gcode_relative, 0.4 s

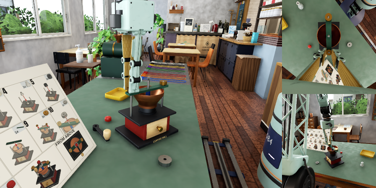R 640 94 201, 0 0 -100, -64 77 0, 25. Camera 503 674 380, 17 -93 -34, -98 -19 2

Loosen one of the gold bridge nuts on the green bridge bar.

G91 G1 X0.0 Y0.0 Z0.0 A0.0 B0.0 C35.1 S0.0
